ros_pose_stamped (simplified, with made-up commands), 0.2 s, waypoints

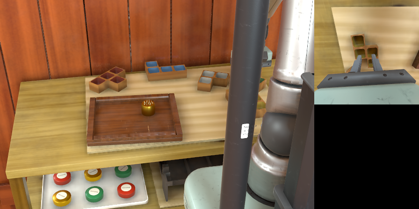R 416 -48 902, 0 1 -100, -6 100 1, 30. Camera -737 407 1622, 83 -13 -54, -16 -99 -1
pose: {position: {x: 0.4158, y: -0.0479, z: 0.9016}, orientation: {x: 0.031, y: -1.000, z: -0.003, w: 0.001}}
gripper: {position: 0.0301}

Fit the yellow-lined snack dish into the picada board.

pose: {position: {x: 0.4154, y: -0.0499, z: 0.8936}, orientation: {x: 0.031, y: -1.000, z: -0.001, w: 0.000}}
